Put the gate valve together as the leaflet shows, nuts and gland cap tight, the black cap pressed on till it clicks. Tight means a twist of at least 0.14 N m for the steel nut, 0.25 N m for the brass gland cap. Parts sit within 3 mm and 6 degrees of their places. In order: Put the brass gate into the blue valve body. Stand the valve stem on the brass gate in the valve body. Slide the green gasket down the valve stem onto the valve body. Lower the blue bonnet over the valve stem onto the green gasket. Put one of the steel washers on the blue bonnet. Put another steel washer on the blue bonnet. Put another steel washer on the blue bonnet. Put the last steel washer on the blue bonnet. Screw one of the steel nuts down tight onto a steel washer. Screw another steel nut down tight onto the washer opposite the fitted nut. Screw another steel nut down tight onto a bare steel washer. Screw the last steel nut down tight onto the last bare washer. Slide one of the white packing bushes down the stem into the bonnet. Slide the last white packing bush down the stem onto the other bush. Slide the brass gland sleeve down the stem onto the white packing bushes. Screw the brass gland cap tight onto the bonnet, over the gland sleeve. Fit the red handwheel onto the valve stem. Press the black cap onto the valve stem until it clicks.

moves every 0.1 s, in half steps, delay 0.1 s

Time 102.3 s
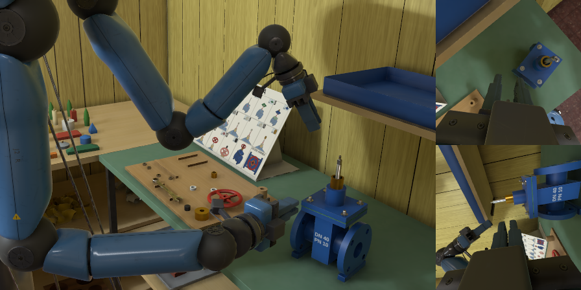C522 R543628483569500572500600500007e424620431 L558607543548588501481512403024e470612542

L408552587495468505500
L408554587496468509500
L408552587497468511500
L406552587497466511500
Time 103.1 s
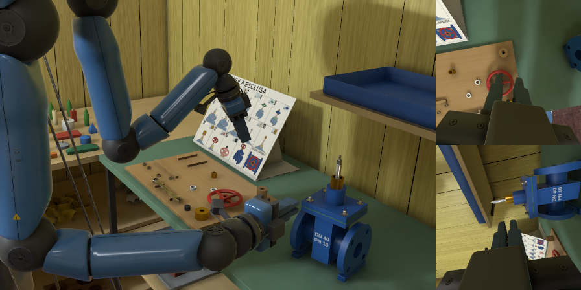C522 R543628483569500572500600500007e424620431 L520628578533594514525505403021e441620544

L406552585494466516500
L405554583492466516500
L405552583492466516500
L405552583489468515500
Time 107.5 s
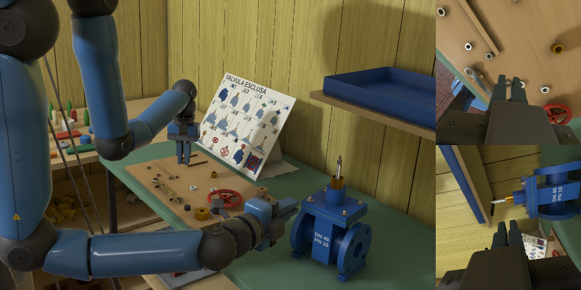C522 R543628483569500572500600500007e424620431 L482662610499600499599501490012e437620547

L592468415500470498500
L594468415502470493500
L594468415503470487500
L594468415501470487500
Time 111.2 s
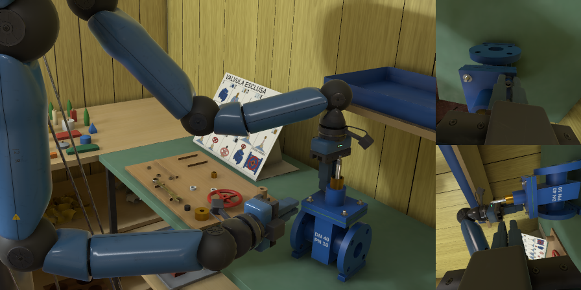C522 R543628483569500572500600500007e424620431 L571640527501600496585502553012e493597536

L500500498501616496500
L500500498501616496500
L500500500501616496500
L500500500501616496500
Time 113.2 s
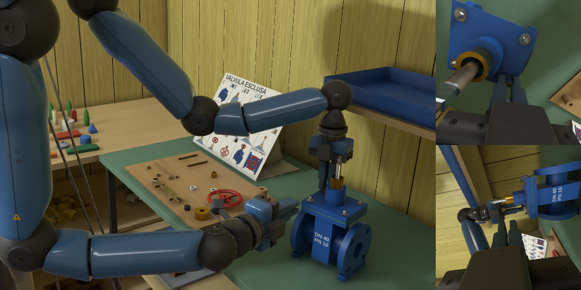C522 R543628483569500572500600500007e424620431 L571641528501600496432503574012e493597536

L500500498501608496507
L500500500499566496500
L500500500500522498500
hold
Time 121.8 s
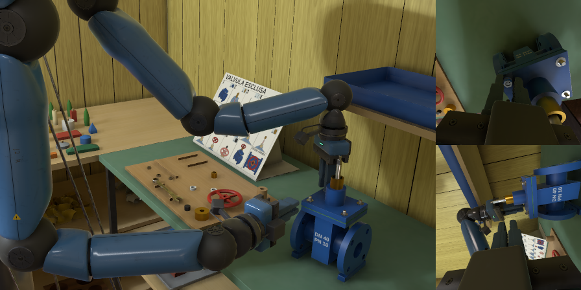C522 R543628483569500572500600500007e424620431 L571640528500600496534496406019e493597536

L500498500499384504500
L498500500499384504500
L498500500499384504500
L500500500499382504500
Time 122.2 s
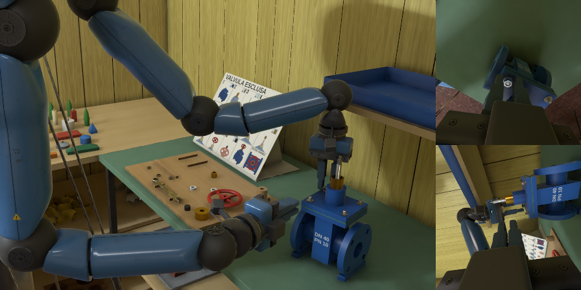C522 R543628483569500572500600500007e424620431 L571641528500600496598499478019e492597536

L500498500499384504491
L500498500499396504500
L500500500499414502500
L500500500500450502500
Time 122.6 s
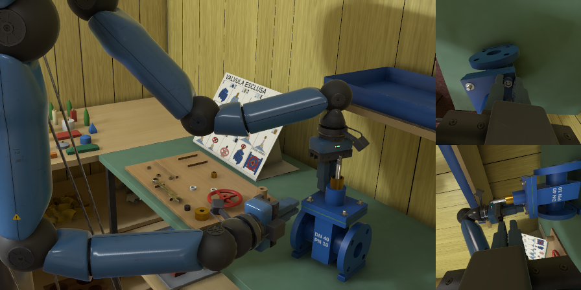C522 R543628483569500572500600500007e424620431 L571640528500600496582502557013e493597536

L500500500500484500497
L500500500500498500500
L500500500500500500497
hold
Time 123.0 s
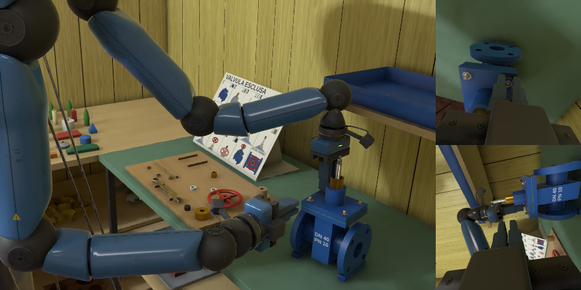C522 R543628483569500572500600500007e424620431 L571640528501600496573502568012e493597536

hold
L500500500500548498500
L500500500501596496500
L500500500501614496500
L500500500501614496500
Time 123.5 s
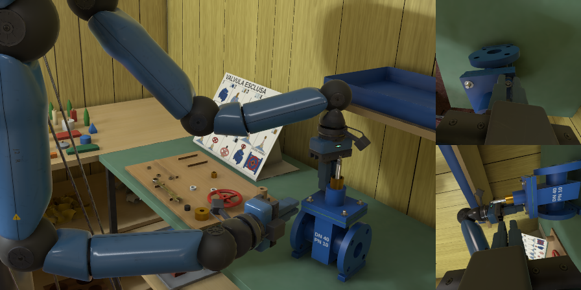C522 R543628483569500572500600500007e424620431 L571640528501600496592501538012e492597536

L500500500501614496500
L500500500501614496500
L500500500501614496500
L500500500501616496500
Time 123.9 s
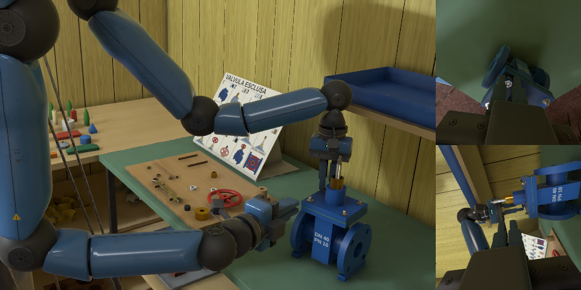C522 R543628483569500572500600500007e424620431 L571640528500600496589498454012e493597536

L500500500500614494500
L500500500500614494500
L500500500501614496500
L500500500501614496500
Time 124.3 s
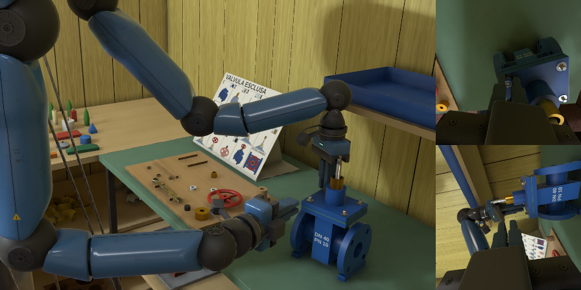C522 R543628483569500572500600500007e424620431 L571640528501600496522496402012e492598536

L500500500501614496500
L500500500501616496500
L500500500501614496500
L500500500501614496500
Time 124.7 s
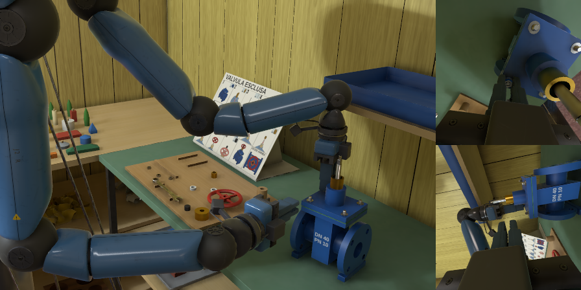C522 R543628483569500572500600500007e424620431 L571640528500600496439497421012e493597536

L500500500501614496500
L500500500501614496500
L500500500501614496500
L500500500500614494500
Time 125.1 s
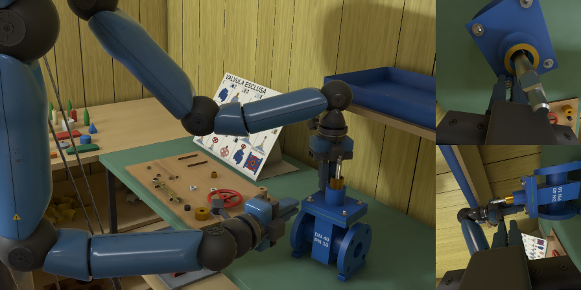C522 R543628483569500572500600500007e424620431 L571641528500600496400500496012e493597536

L500500498500614494500
L500500498501616496500
L500500500501616496500
L500500500501606496507
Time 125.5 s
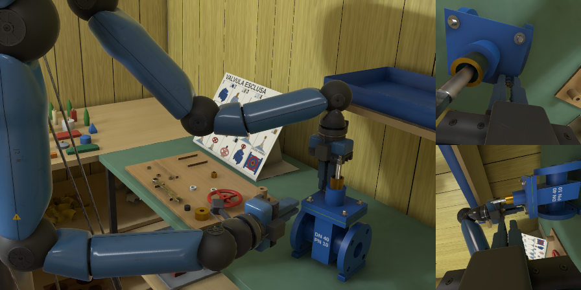C522 R543628483569500572500600500007e424620431 L571641528500600496433503574012e493597535

L500500500499566496500
hold
hold
L500500500500500500500
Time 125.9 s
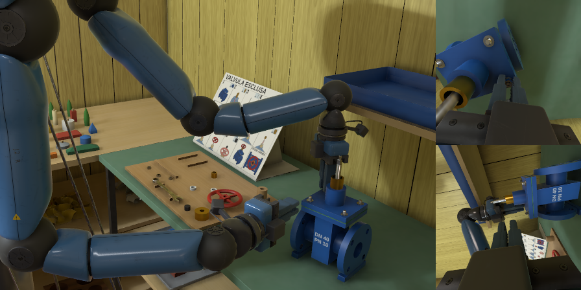C522 R543628483569500572500600500007e424620431 L571641528500600496478504597012e493597536

hold
L500498498500492500500
L500498498500450502500
L498500500499406504500
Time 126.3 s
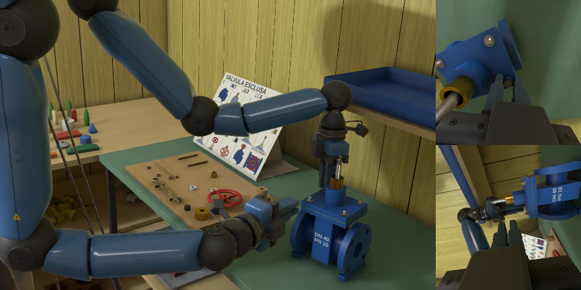C522 R543628483569500572500600500007e424620431 L571641528501600496475504597019e493597536

L498500500499388504500
L500500500499384504500
L500500500499382504500
L500498500499382504500
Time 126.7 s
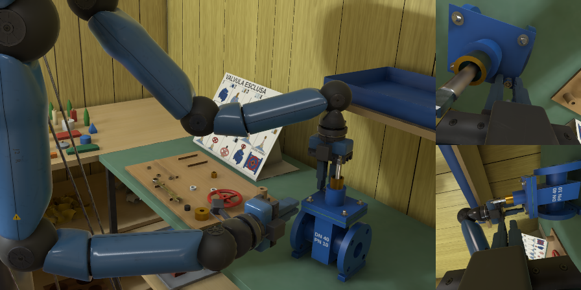C522 R543628483569500572500600500007e424620431 L571641528500600496409502541019e492597536

L500498500499384504500
L500500500499384504500
L500500500499384504500
L498500500499382504500
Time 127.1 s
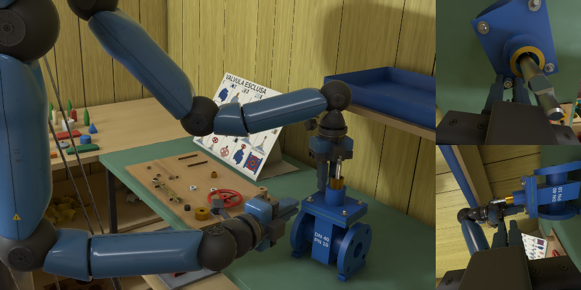C522 R543628483569500572500600500007e424620431 L571641528501600496406499465019e492598536

L500498500499382504500
L500498500499384504500
L500498500499384504500
L500500500497384505500
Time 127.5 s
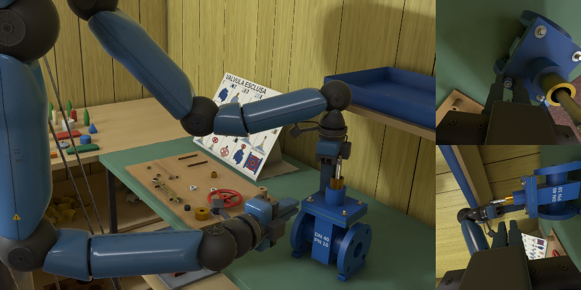C522 R543628483569500572500600500007e424620431 L571641528501600496469497405019e492598536

L500500500497382505500
L500500500499382504500
L498500500500382506500
L498500500499384504500
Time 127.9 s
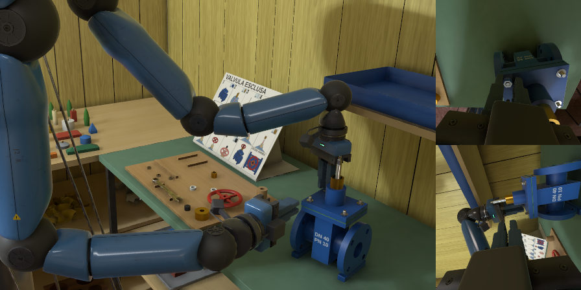C522 R543628483569500572500600500007e424620431 L571641528501600496563497423019e493597536

L500498500499384504500
L500500500499384504500
L500500500499382504500
L500500500499384504491
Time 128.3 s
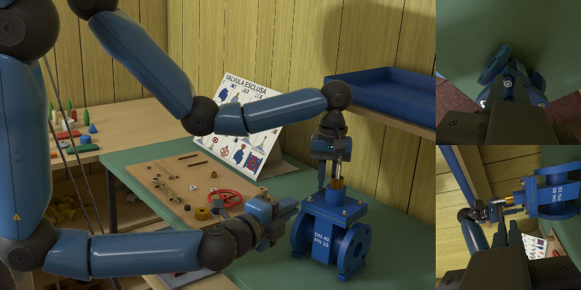C522 R543628483569500572500600500007e424620431 L571641528500600496599499489019e493597536

L500498500499396504500
L500498500499414502500
L498500500500448502500
hold
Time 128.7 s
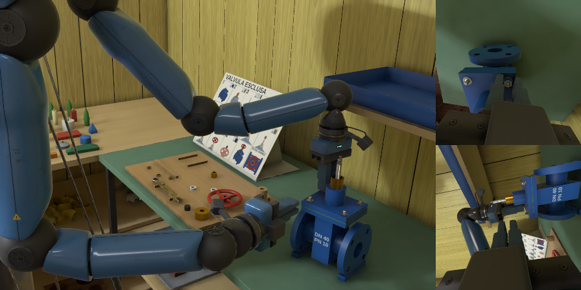C522 R543628483569500572500600500007e424620431 L571641528500600496578502562013e493597536

L498500500500498500497
L498500500500500500497
hold
hold
L500500500500550498500
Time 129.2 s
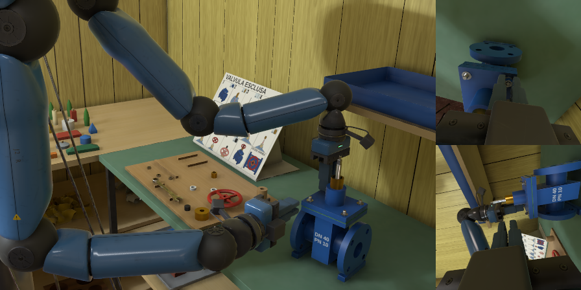C522 R543628483569500572500600500007e424620431 L571641528501600496573502568012e492597536

L498500500501598496500
L500500500501614496500
L500500500501614498500
L500500500501614496500
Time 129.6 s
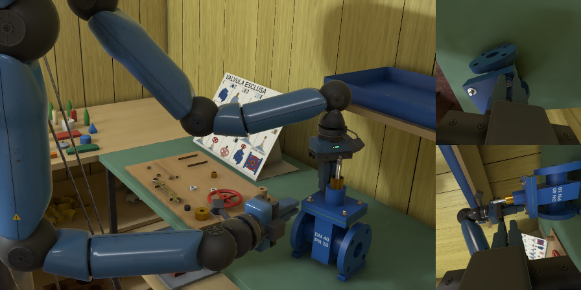C522 R543628483569500572500600500007e424620431 L571641528501600496599500517012e492598536

L500500500501614496500
L500500500501614496500
L500500500501614496500
L500500500501616496500
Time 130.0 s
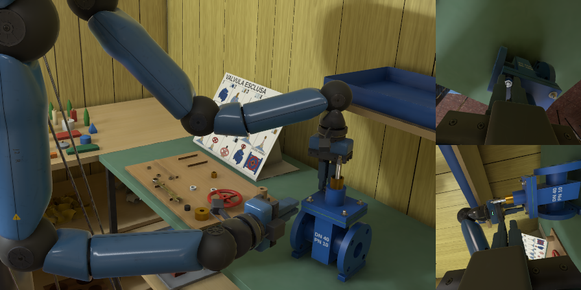C522 R543628483569500572500600500007e424620431 L571641528500600496577498436012e493597535

L500500500501614496500
L500500500501614496500
L500500500499614494500
L500500500499614496500
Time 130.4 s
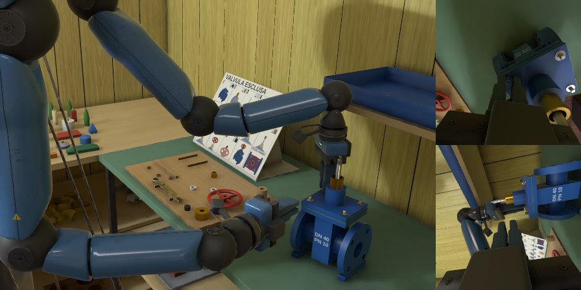C522 R543628483569500572500600500007e424620431 L571641528500600497500497400012e493597535

L502500500501616496500
L502500500501614496500
L501500498500614494500
L500500498500614494500
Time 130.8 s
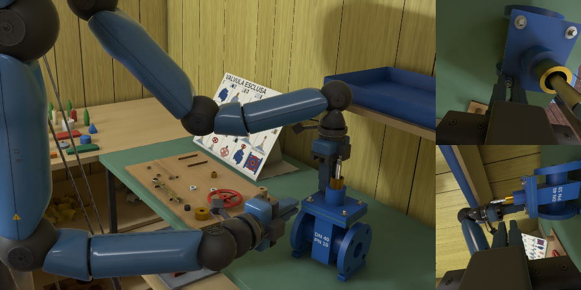C522 R543628483569500572500600500007e424620431 L571641528500600496423497436012e493597536

L500500498500616494500
L500500498501616496500
L500500498501614496500
L500500498501614496500
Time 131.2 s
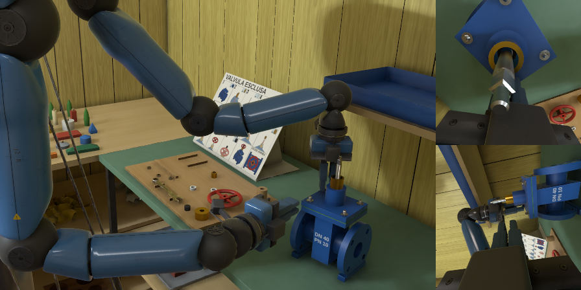C522 R543628483569500572500600500007e424620431 L571641528500600496402501518012e493597536

L500500498500614494500
L500500498500614494500
L500500498499606496507
L500500498500566498500
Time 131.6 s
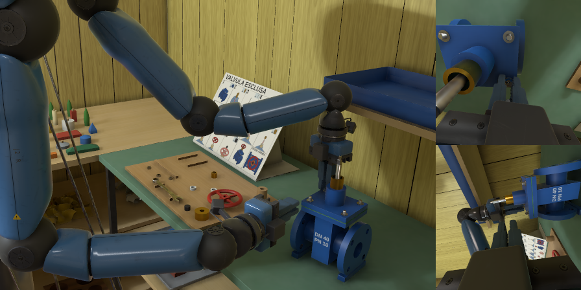C522 R543628483569500572500600500007e424620431 L571641528501600497450503586012e492597535

L500500498500524498500
hold
hold
hold
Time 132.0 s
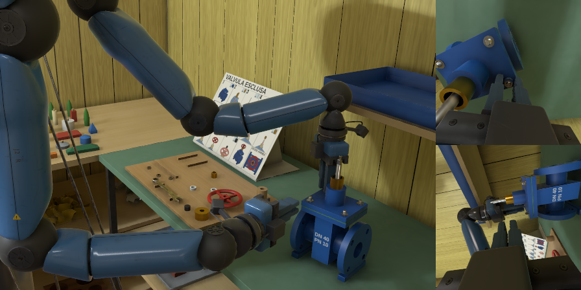C522 R543628483569500572500600500007e424620431 L571641528501600496478504597019e492598535

L499500502500490500500
L499500502499450502500
L500498500499408504500
L500498500499388504500
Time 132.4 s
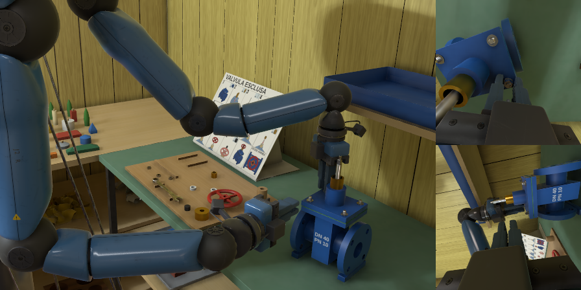C522 R543628483569500572500600500007e424620431 L571641528501600496462504592019e492598536

L500500500499382504500
L500500500499382504500
L500498500499384504500
L500498500500384506500
